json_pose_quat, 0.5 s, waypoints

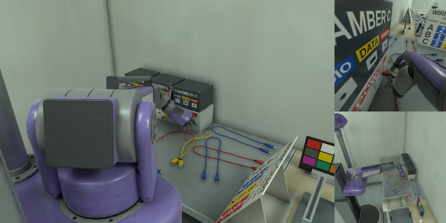R 692 350 803, 50 8 -86, 14 -99 -1, 0, tips 16 32 104, 19 62 104, 7 32 70, -8 29 65, -18 31 57. Base. Camera -125 -338 1423, 62 63 -46, 71 -71 -2
{"arm": {"position": [0.692, 0.350, 0.803], "rotation": [0.022, -0.963, -0.068, -0.260], "gripper": 0.000, "thumb": [0.016, 0.032, 0.104], "index": [0.019, 0.062, 0.104], "middle": [0.007, 0.032, 0.070], "ring": [-0.008, 0.029, 0.065], "little": [-0.018, 0.031, 0.057]}, "base": [0.000, 0.000, 0.000]}

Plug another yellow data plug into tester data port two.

{"arm": {"position": [0.660, 0.284, 0.854], "rotation": [0.083, -0.918, -0.308, -0.236], "gripper": 0.005, "thumb": [0.017, 0.029, 0.104], "index": [0.018, 0.065, 0.104], "middle": [0.006, 0.035, 0.082], "ring": [-0.009, 0.031, 0.077], "little": [-0.018, 0.032, 0.070]}}
